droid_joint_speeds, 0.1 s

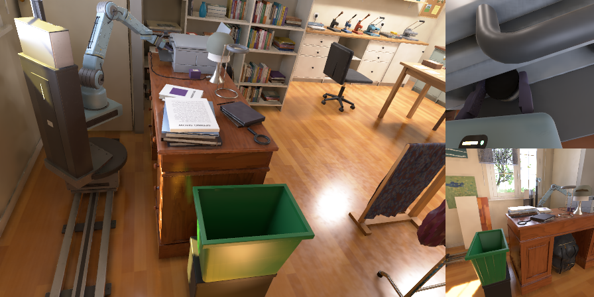R joints -23 30 -25 99 -90 48 -75, 666 -97 874, 53 -74 -41, -81 -58 0, 54. Torso joints 267. Base. Camera -940 -1380 1466, 75 35 -56, 50 -85 15

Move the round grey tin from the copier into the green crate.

[-0.37, -0.25, 0.01, 0.23, 0.00, 0.38, -0.10, 0.38, 0.000, 0.000, 0.000, 0.00]
